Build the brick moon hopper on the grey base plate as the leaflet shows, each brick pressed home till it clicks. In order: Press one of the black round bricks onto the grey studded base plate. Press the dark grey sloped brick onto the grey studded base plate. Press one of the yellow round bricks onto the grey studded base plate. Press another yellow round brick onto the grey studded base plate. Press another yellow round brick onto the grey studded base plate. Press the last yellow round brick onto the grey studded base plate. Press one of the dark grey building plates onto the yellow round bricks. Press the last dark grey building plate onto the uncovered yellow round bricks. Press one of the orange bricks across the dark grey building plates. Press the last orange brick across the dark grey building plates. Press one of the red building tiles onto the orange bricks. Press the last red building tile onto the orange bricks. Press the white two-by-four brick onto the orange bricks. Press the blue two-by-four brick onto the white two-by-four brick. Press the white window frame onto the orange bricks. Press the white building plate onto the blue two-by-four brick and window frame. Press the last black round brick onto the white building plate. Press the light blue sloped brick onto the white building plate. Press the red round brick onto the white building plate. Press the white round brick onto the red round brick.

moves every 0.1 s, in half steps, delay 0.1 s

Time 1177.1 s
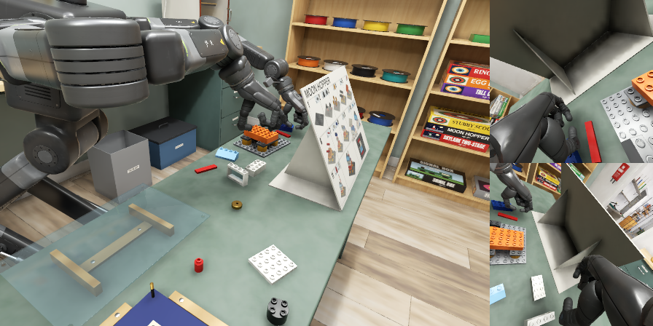C529 R515570413501600499598499518024t517519606i516574608m506543574r490540566l478539559e457520333 L553598494500600500413500550007t517469607i518437608m506457571r491460563l479461557e466526543

L496500497m500500503r500500502l500500502
hold
L495496497
L495488497
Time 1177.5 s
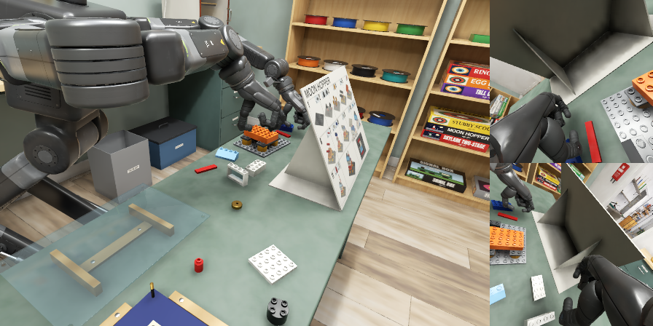C529 R515570413501600499598500518024t517519606i516574608m506543574r490540566l478539559e457520333 L553598494500600500413500549014t518473607i517432608m506457574r491460566l479461559e466526543

L495474497500494500500
L496456497500486500500
L496450497500472498500e501466494
L495460497500456500500e505456485
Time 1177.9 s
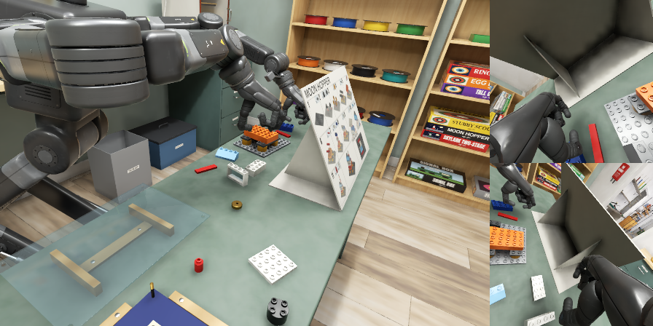C529 R515570413501600499598500518024t517519606i516574608m506543574r490540566l478539559e457520333 L553591494500600500410500544014t518473607i517432608m506457574r491460566l479461559e465523543

L493476496500442500500e509460477
L495490497502436500500
L495498497502432500500
L495502497500432500500
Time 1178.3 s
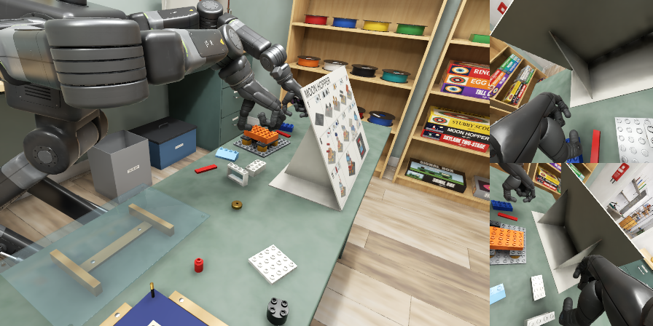C529 R515570413501600499598499518024t517519606i516574608m506543574r490540566l478539559e457520333 L552587494500600500400500506014t518473607i517432608m506457574r491460566l479461559e466513540

L495500497500432500500e523494454
L495500497500432500500
L495500497500432500500
L495502497500436500500
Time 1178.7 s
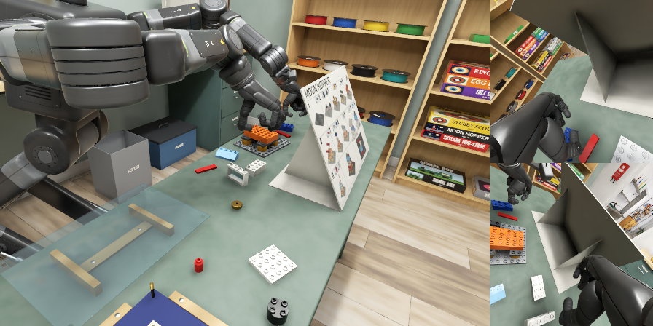C529 R515570413501600499598500518024t517519606i516574608m506543574r490540566l478539559e458520333 L552587494500600500409500460014t518473607i517432608m506457574r491460566l479461559e470510532

L495502497500446500500
L496504497500458500500
L496508497500474500500e514514468
L496516497502488500500
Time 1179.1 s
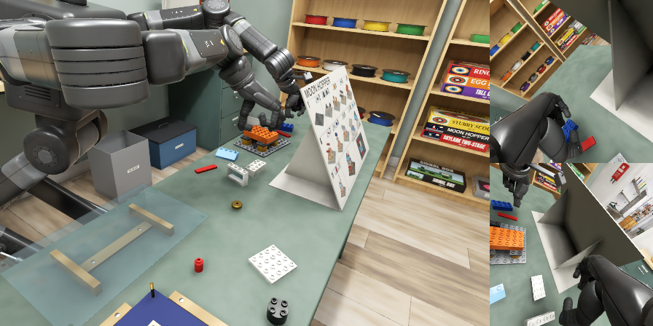C529 R515570413501600499598500518024t517519606i516574608m506543574r490540566l478539559e458520333 L552587494500600500428500431014t518473607i517432608m506457574r491460566l479461559e473512524

L496518499
L496518499500500500500
L498512498
hold
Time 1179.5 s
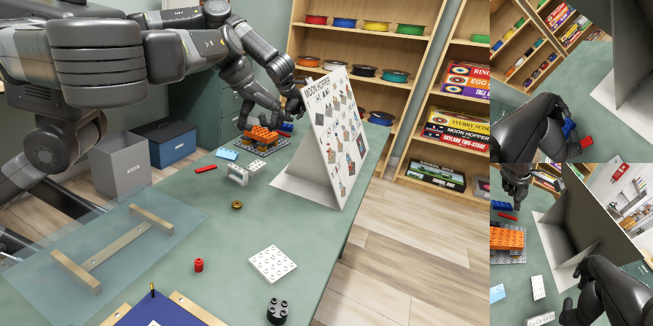C529 R515570413501600499598500518024t517519606i516574608m506543574r490540566l478539559e458520333 L552591494500600500430500428014t518473607i517432608m506457574r491460566l479461559e474513521

L496500497
hold
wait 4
L496492497t500495500i500505500
L496484497500502500500
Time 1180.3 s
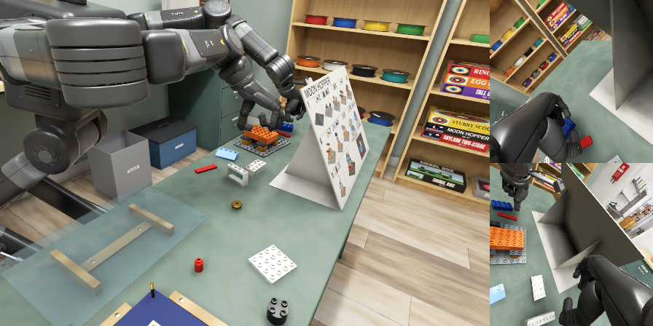C529 R515570413501600499598500518024t517519606i516574608m506543574r490540566l478539559e458520333 L552591494500600500430500429014t518473607i517432608m506457574r491460566l479461559e474513521

L494464499500510500500i501505500
L492452498500520500500i501505500
L488454500500536500500t500499500i501505500
L486470499500550500500t500498500i500505500e476486548
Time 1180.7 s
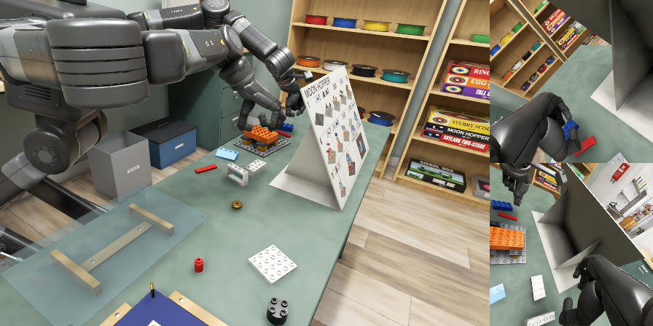C529 R515570413501600499598500518024t517519606i516574608m506543574r490540566l478539559e458520333 L551585494500600500425500433006t518468607i518438608m506457574r491460566l479461559e473510524

L484486499500562500500t500497500i500505500
L484496499500566500500t500497500i500505500
L482500500500568500500t500497500i501505500
L482500500500568500500t500497500i501505500e473516552
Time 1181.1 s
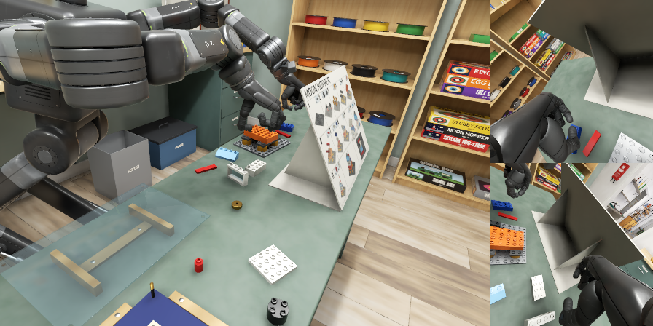C529 R515570413501600499598500518024t517519606i516574608m506543574r490540566l478539559e458520333 L549581494500600500405500467000t518466607i519444608m506457574r491460566l479461559e467507535

L482500498500568500500t500497500
L482500497500568500500t500497499
L482502498500566500500t500496499
L484504501498562500500t500495499i500500499
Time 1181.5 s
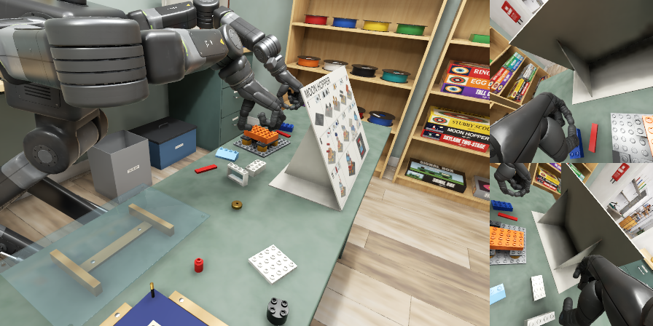C529 R515570413501600499598499518024t517519606i516574608m506543574r490540566l478539559e457520333 L546581494500600500401500514000t518462607i520449608m506457574r491460566l479461559e462509544

L486514499500548500500t500495500
L488530498500532500500t500499499i500502498
L493548496500518500500t500499498i500504498m500500497r499500498l500500498e509534498
L495558497r500500497
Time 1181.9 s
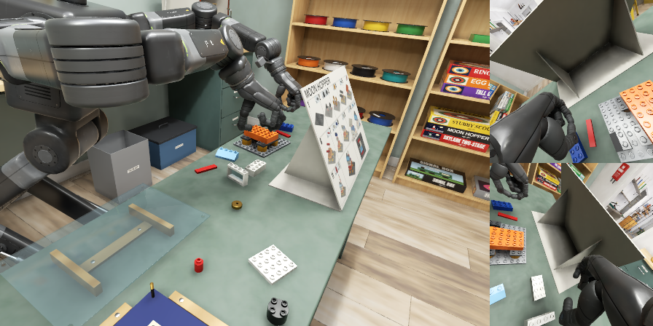C529 R515570413501600499598500518024t517519606i516574608m506543574r490540566l478539559e457520333 L544583494500600500412500547000t517459607i519448608m506457574r491460566l479461559e459515549

L495548497m500500497r500500497l500500497
L495532497m500500497r500499498
Lm500500497r500499498l500499498
hold
